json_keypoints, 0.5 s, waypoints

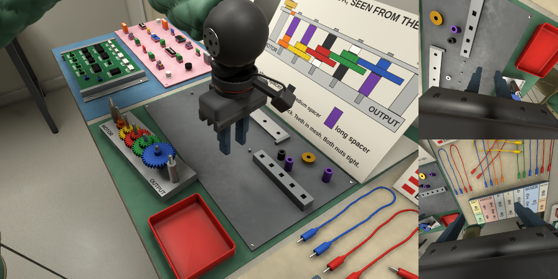R 659 -479 282, 0 0 -100, 0 -100 0, 110. L 641 -114 96, 0 1 -100, -99 -15 0, 29. Camera 421 -437 485, 34 63 -70, 86 -51 -4
{"right": {"points": [659.0, -479.4, 402.2, 658.8, -414.3, 282.3, 658.8, -544.3, 282.2]}, "left": {"points": [641.9, -114.8, 216.2, 617.4, -117.7, 96.3, 665.4, -110.2, 96.1]}}

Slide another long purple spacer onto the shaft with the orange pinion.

{"right": {"points": [659.3, -479.8, 402.2, 659.0, -414.6, 282.3, 659.1, -544.6, 282.1]}, "left": {"points": [791.5, -225.3, 176.5, 767.8, -229.1, 56.5, 815.6, -220.8, 56.5]}}
